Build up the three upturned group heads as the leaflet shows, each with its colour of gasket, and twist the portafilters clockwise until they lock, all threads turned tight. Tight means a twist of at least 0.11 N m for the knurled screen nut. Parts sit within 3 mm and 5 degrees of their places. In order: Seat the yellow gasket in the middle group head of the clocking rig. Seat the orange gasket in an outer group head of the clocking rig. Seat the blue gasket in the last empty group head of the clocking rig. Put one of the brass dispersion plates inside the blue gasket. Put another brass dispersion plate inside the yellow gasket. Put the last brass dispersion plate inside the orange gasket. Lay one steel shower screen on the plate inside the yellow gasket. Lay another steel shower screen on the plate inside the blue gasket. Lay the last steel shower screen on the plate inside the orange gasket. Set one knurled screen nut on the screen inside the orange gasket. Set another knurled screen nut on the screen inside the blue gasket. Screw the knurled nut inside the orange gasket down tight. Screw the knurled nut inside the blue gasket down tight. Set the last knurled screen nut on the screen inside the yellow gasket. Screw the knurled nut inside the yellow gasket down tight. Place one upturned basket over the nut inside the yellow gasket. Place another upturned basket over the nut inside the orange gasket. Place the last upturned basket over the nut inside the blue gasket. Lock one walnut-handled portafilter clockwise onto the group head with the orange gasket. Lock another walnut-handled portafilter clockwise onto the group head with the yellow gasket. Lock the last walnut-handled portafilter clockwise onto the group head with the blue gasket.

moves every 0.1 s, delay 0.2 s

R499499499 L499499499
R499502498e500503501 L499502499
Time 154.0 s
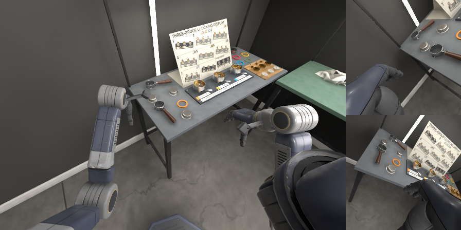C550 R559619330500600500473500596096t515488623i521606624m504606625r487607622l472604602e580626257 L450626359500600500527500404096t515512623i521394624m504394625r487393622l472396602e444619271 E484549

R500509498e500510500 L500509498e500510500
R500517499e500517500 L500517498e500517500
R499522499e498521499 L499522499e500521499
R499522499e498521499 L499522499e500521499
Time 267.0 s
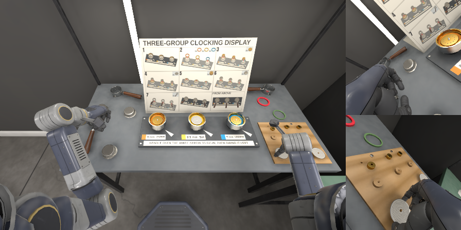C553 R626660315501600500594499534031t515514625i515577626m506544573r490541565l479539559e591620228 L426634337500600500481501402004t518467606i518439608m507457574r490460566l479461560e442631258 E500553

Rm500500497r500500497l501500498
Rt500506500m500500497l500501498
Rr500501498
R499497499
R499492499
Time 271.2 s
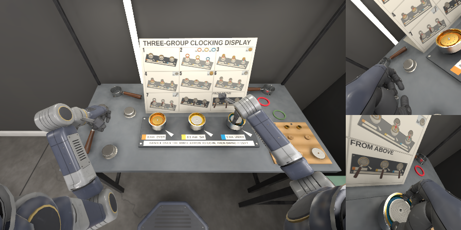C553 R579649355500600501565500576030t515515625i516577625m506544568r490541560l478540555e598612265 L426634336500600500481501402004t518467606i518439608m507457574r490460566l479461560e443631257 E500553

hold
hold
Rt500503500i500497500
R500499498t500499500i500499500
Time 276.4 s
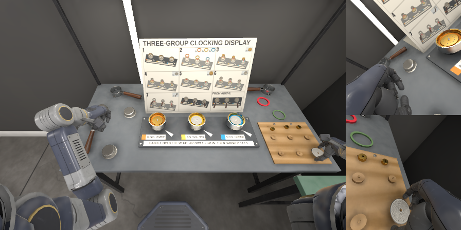C553 R668660315501600500564499577042t515507624i515586626m506543574r490540566l479539559e607606230 L426634337500600500481501402004t518467606i518439608m507457574r490460566l479461560e442631258 E500553

Re502498499
hold
hold
hold
Rt500503501i500499500
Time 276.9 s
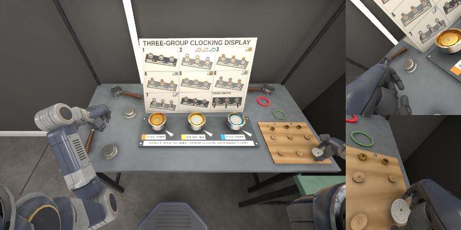C553 R668661315501600500564499577042t515508624i515586626m506543574r490540566l479539559e607606230 L426634337500600500481501402004t518467606i518439608m507457574r490460566l479461560e442631258 E500553

R499499499t500506501i500495500m500500498r500500498l500500498
R499500499t500502500i500499500m500501500r499500500l501500500
Rt500505500i500496500m500500498r500500499l500500499
Rt500505500i500496500m500500501r500500501l500500501
Rt500503500
Rt500503500i500495500
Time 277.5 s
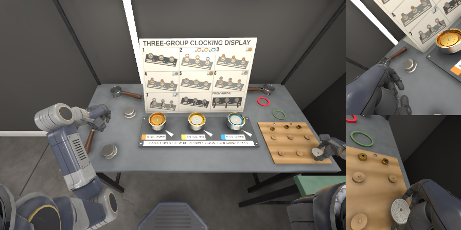C553 R668661315501600500564499576035t515512625i515581626m506544573r490540565l479539559e607606230 L426634337500600501481501402004t518467606i518439608m507457574r490460566l479461560e442631258 E500553

Rt500500499i500499500
Rt500504499i500495499m500500499r500500499l500500499
Rm500500497r500500497l501500497
Rt500506500i500495499
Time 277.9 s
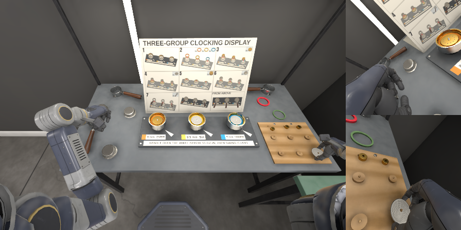C553 R668661315501600500564499577033t515513624i515579626m506544574r490540566l479539559e607606230 L426634337500600500481500402004t518467606i518439608m507457574r490460566l479461560e442631258 E500553

Ri500495500m500500497r500500497
Rm500500497r500500497l500501498
Rm500500497r500501498
Rm500500497
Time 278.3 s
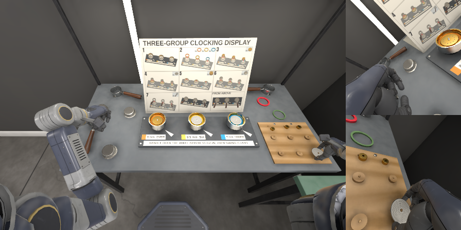C553 R668661315501600500564499576032t515514624i515578625m506544570r490540562l479539556e607606230 L426634337500600500481501402004t518467606i518439608m507457574r490460566l479461560e442631258 E500553

R500498500
R499496499r499501499l500500499
R499492499
R499486499
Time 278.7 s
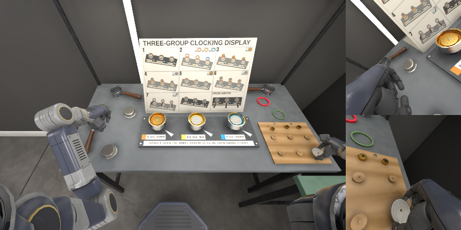C553 R668660315501600500564499577032t515514624i515578625m506544567r490541561l479540555e607606230 L426634337500600500481500402004t518467606i518439608m507457574r490460566l479461560e442631258 E500553

R497478500
R493471500
R482467502e503493493
R469467506e501496492
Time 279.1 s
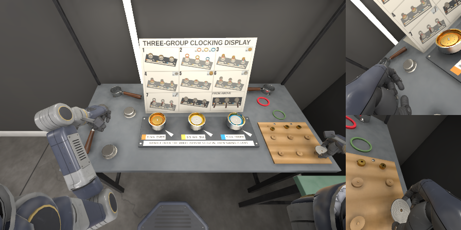C553 R666652315501600500564499576032t515514624i515578625m506544567r490541560l478540554e608604228 L426634337500600500481500402004t518467606i518439608m507457574r490460566l479461560e442631258 E500553

R459474508e498502495
R453482509e494507498
R449489510e492509501
R448494510e492510503
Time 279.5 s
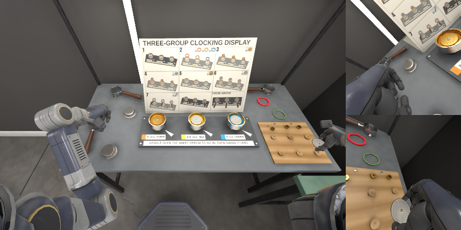C553 R650640319501600501565499576032t515514624i515578625m506544567r490541560l478540554e607605226 L426634337500600500481500402004t518467606i518439608m507457574r490460566l479461560e442631258 E500553

R448497510e492511506
R448498510e492511509
R447499510e492511512
R448499510e493510515
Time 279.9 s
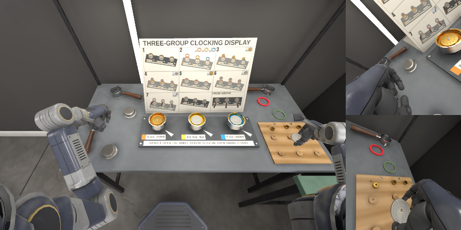C553 R627639324501600501565499576032t515514624i515578625m506544567r490541560l478540554e603610227 L426634337500600500481500402004t518467606i518439608m507457574r490460566l479461560e442631258 E500553

R448499511e494509517
R448500510e494509520
R448500510e494508523
R449499510e494507527
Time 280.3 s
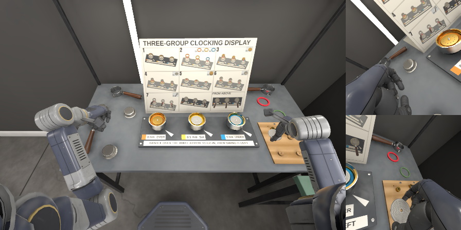C553 R605639329501600501565499576032t515514624i515578625m506544567r490541560l478540554e600614235 L426634337500600500481501402004t518467606i518439608m507457574r490460566l479461560e442631258 E500553

R449500510e493506530
R448500510e492505533
R448499510e491504535
R448499510e489502537
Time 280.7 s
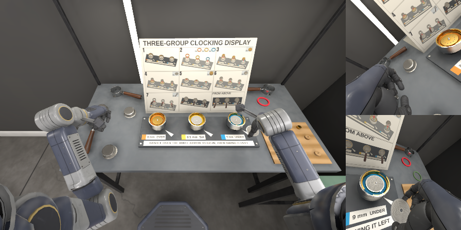C553 R582639333501600500565499576032t515514624i515578625m506544567r490541560l478540554e597617247 L426634337500600500481500402004t518467606i518439608m507457574r490460566l479461560e442631258 E500553

R449500510e486501539
R449500510t499505500e483500540
R448499510500499501500e480498541
R448499510e477495540
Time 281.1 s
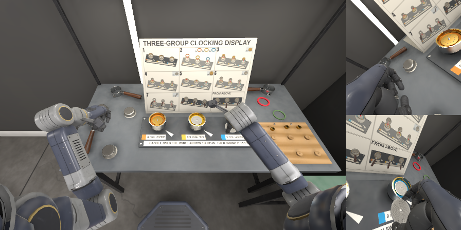C553 R559639338501600500565499576032t515514624i515578625m506544567r490541560l478540554e591618264 L426634336500600500481500402004t518467606i518439608m507457574r490460566l479461560e443631257 E500553

R449500509e474493539
R449499510e471492538
R448499510e467491536
R448499510e465489533
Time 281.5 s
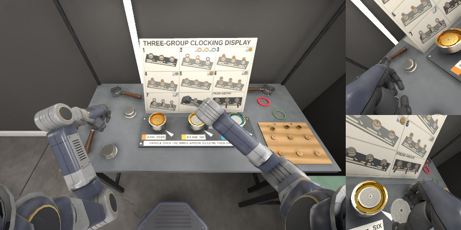C553 R536639343500600500564500577032t514514625i515578625m506544567r490541560l478540554e580615281 L426634336500600500481500402004t518467606i518439608m507457574r490460566l479461560e443631257 E500553

R449499509e463488529
R449499509e461487526
R449500510500500501500e459486523
R449500510e457484519
